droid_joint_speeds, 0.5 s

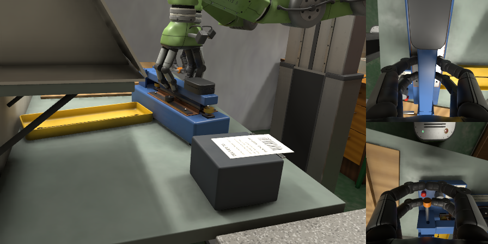R joints -20 -38 77 74 125 139 55, 405 -88 90, 7 0 -100, -1 100 0, 0, tips 19 -8 130, 18 5 130, -18 15 130, -18 -15 131. L joints -16 -4 70 42 128 138 -37, 523 75 103, 0 0 -100, 100 0 0, 29, tips 18 22 146, 18 -23 146, -18 -23 146, -18 22 146. Torso joints 825. Base. Camera 926 731 292, -50 -79 -35, -85 52 5

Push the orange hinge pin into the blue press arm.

[0.01, 0.11, -0.03, -0.09, 0.01, -0.01, 0.00, 1.00, 0.000, 0.000, 0.000, 0.000, 0.000, 0.000, 0.000, 0.000, 0.000, 0.000, 0.000, 0.000, 0.00, 0.00, 0.00, 0.00, 0.00, 0.00, 0.00, 0.89, 0.002, 0.000, 0.000, 0.000, 0.000, 0.000, 0.000, 0.000, 0.000, 0.000, 0.000, 0.000, 0.000, 0.000, 0.000, 0.000]
